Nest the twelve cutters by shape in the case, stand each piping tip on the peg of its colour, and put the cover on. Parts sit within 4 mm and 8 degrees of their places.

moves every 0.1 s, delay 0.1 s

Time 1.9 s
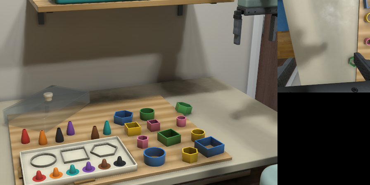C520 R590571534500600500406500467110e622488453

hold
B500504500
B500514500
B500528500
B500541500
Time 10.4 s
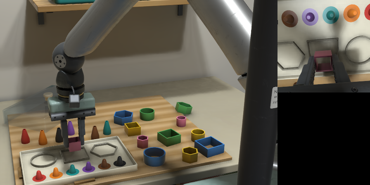C520 R462626479500600500406500467029e525507451

R500508501
R500510501
R500509500
R500507500
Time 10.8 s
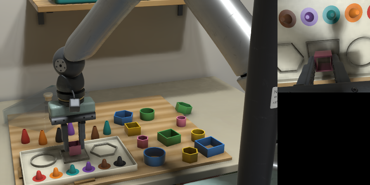C520 R462629479500600499406499467029e524509453

R500505500500500500510
R500502500500500500507
hold
R500497500
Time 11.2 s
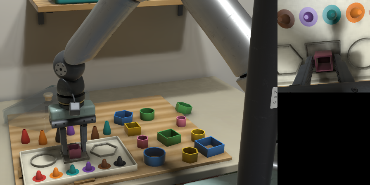C520 R462631479500600499406499467036e523510453

R500492500
R501483500
R504476503500500500505
R515479515
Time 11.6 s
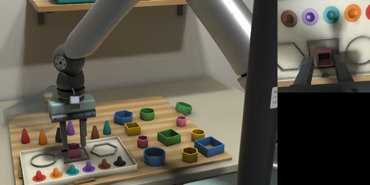C520 R463626479500600499406499467036e525508452

R526487527500501500505
R532495533
R533500533500501500505
R534504533
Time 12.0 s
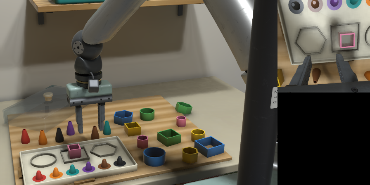C520 R475621491499600499405499468050e533504454

R534505534
R534506534500501499500
R532507533
R529507529501501500500
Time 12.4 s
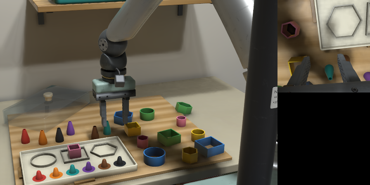C520 R490623506500600499405500469050e539503460

R525506524
R518505517
R511504512
R505502506
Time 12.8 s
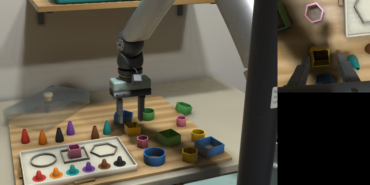C520 R499626515500600500405500469050e543504466

R502500502
hold
hold
R500506500
R500512500
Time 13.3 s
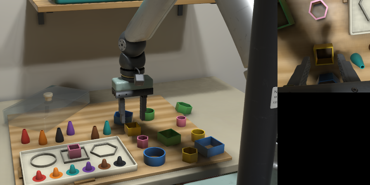C520 R500626516500600500405500469050e543505467

R499515500
R500514499
R500510500
R500505500
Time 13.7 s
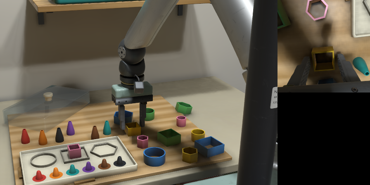C520 R500632516500600500405500469050e541507469

hold
hold
R500500500500500500484
hold
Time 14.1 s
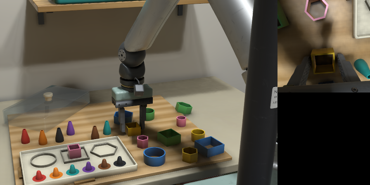C520 R500633516500600500405500469050e540508470

hold
hold
R500499500
R499493498
R496486495
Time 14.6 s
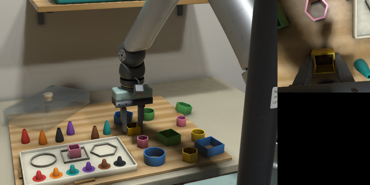C520 R500633516500600500405500469038e540508470

R487483487
R478483479500499500500
R471484471
R467486467
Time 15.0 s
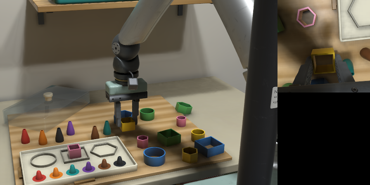C520 R495626511500600500405500469038e540505464

R465489466
R465491465500499500500
R465493465
R465496465499499500500
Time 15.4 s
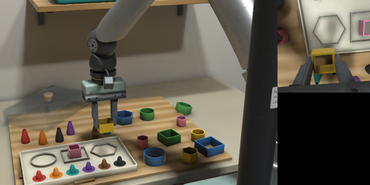C520 R479621496500600500405500468038e535503456

R469500469
R474503475
R481505482
R488506488
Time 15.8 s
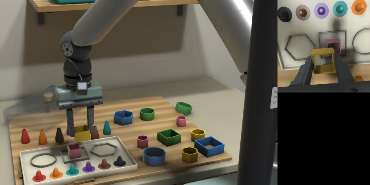C520 R466620482500600500405500467038e529505451

R495504494500499501500
R499501499
R500500501500500500500
R500500500
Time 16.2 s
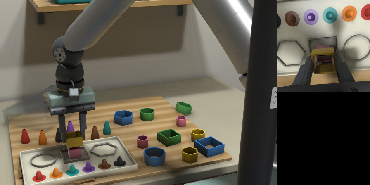C520 R462622479499600500406499467038e527506451

R500501500
R500507500
R500515501
R500518501
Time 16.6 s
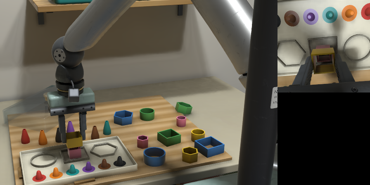C520 R462623479500600500406500467038e526506451

R500517500
R500512500
R500506500500500500510
R500502500500500500507
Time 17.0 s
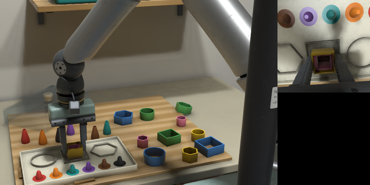C520 R462630479500600500406500467038e523509453

hold
R500500500
hold
R500496500
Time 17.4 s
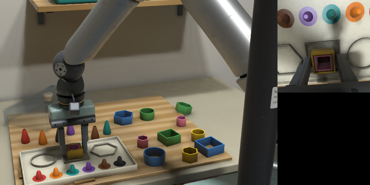C520 R462631479500600500406500467045e522510453

R500491500
R502482500
R506474502500499500505
R521475508500498500500
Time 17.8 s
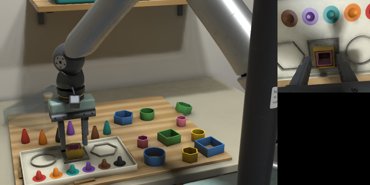C520 R463625479500600500406500467045e525508452

R537482514500497500508
R545490517500496500500
R547498517500496500504
R548503517500496500500
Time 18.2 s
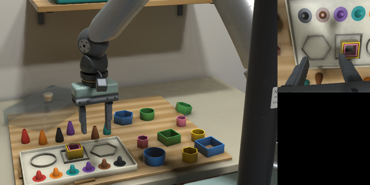C520 R479618485499600500408499462059e536500451

R548505517500496499500
R547506517500496499500
R547508518500496500500
R547509518500496500500
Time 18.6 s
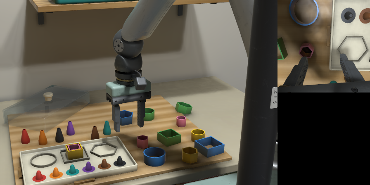C520 R501621493499600500410499456059e547496452

R546509517500496499500
R542508515500496499500
R535507513500497500500
R525506509500498500500
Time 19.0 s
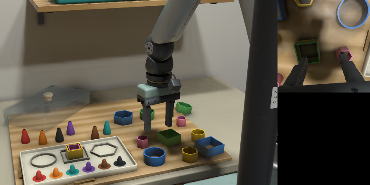C520 R520625500500600500413499451059e554495455

R517504506
R508501503
R502500501
hold
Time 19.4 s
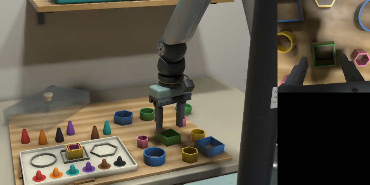C520 R526626502500600500414499449059e557495456

hold
R500507500
R500513499500499500500
R500515499
R500513499
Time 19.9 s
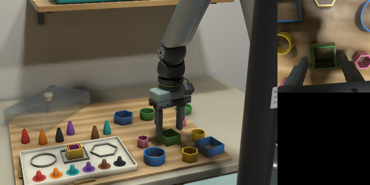C520 R526629502500600500414499449059e556497459

R500510500
R500506500
R500502500
hold
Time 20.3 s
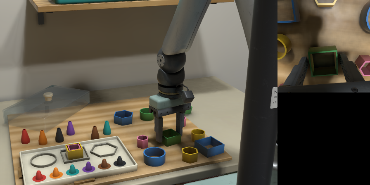C520 R526633502500600500414499449059e554498462

R500500500500500500484
hold
hold
hold
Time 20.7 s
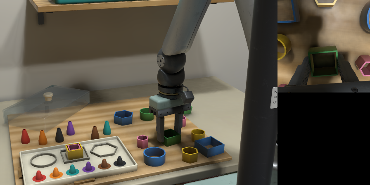C520 R526633502500600500414500449047e554498462

R500498500
R499492500
R496486499501501500500
R488480496500502500500
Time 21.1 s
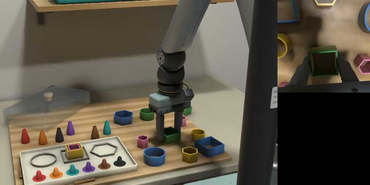C520 R526631502500600500414500449047e555498461

R479475492500502500500
R470476489500503500500
R462480486500504500500
R458486485500504500500
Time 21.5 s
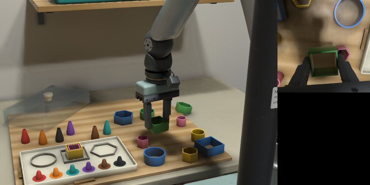C520 R515621498500600500412500453047e555495453

R457490484500504500500
R456494484499504500500
R456497484500503500500
R456500484500503501500
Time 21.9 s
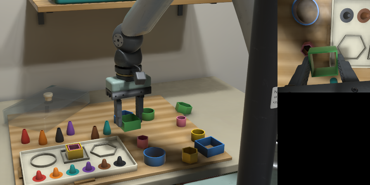C520 R496617491500600500409500458047e548495450

R455501484500504501500
R455504484500504500500
R457506484500503500500
R462508486500503501500
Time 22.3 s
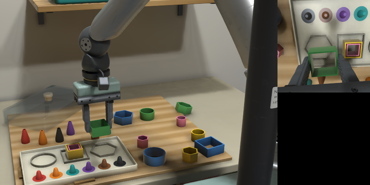C520 R476618484500600500407500463047e537500450

R469509489500503501500
R478508492
R486506495500501500500
R493503498
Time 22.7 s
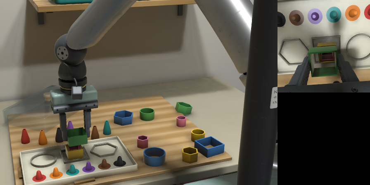C520 R463621479500600500406500466047e528505451

hold
hold
R500508500
R500517499499500500500
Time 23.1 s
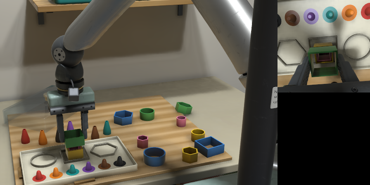C520 R462622479500600500406500467047e527506451

R500520499
R500518500
R500512500
R500506500500500500510
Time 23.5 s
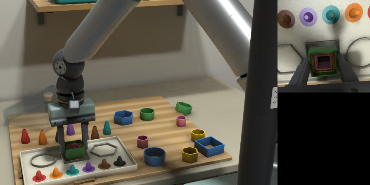C520 R462630479500600499406500467047e523509453

R501502500500500500507
R500501500
hold
hold
R500496500
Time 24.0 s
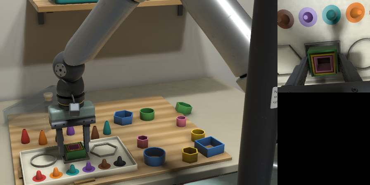C520 R462631479500600499406500467054e522510453

R500491500
R501481500
R505473501499499500504
R520471502498498500500
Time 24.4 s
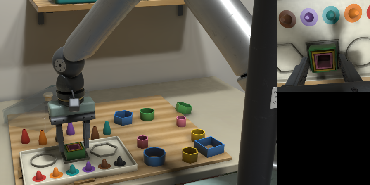C520 R462627479500600499406500467054e524508452

R536474504498498499506
R546482504497498499500
R550491505497498498504
R551498506497497498500
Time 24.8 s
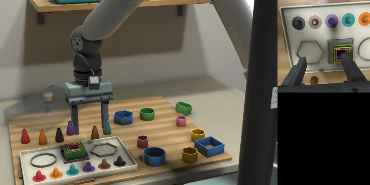C520 R476616480500600496407499464064e537500450

R551501505497497498500
R551504505497498498500
R551505505497498498500
R551507505497497499500
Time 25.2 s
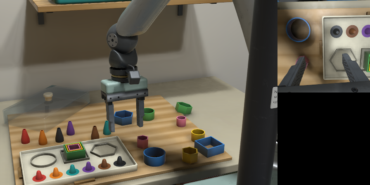C520 R499616482503600492408500460068e549495448

R551508506497497499500
R551509506497497498500
R551509505497498498500
R551510505497498498500
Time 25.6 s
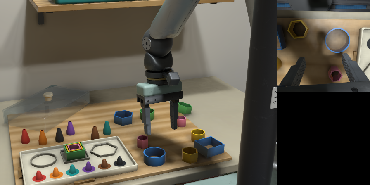C520 R522620485505599487410499456068e557492448

R550510505497497498500
R544509505498497498500
R537508504498498498500
R527506503
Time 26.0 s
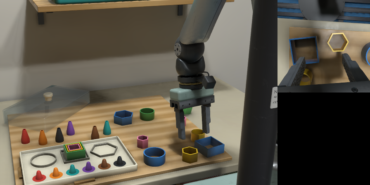C520 R544624487508598483412499453068e562492450

R518503502499499499500
R509501501
hold
hold
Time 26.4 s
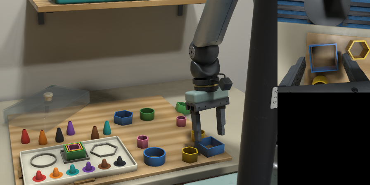C520 R553626488509598481412499452068e564493452

hold
R500506500
R500512499
R500514499
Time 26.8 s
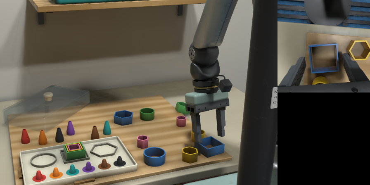C520 R553628488510598481412499452068e564493453

R500512499
R500509500
R500506500
hold
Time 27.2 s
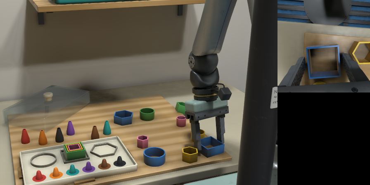C520 R553632488510598481412499452068e562495458

hold
R500500500500500500484
hold
hold
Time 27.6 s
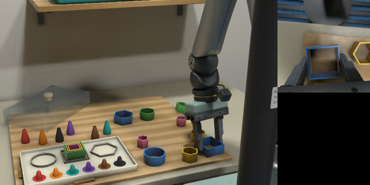C520 R553633487510598482412499452056e562495459

hold
R500498500
R500492500
R499485500
R493477500
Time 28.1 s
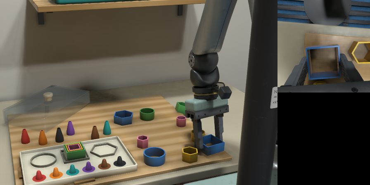C520 R553630487510598482412499452056e562495457

R485472499500501500500
R471476497500502500500
R459483496500503500500
R453489495
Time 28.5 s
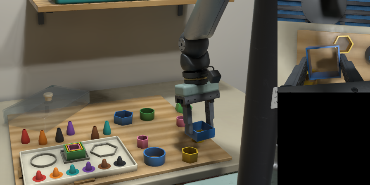C520 R543620487509598482411500453056e564491448

R452493494500502500500
R451496495500503500500
R451498495500503500500
R451499495500503501500
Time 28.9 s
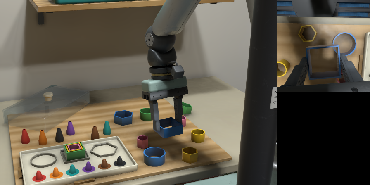C520 R521617484509598482410501457056e557492449

R451499495
R451500495500502501500
R451501495500503500500
R452502496500503500500
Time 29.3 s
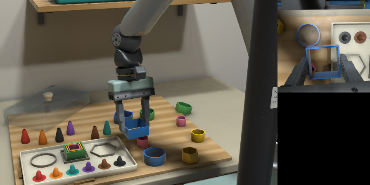C520 R499616482508598481408500460056e548496452

R452504495500502501500
R451505495500503501500
R452505495500503500500
R458506496500502500500
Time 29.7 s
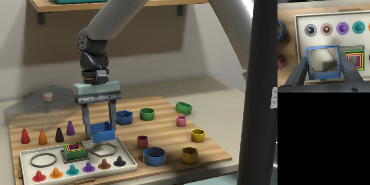C520 R477618480507598481406500465056e536503456

R465507496
R475507497500501501500
R484506499
R492503500
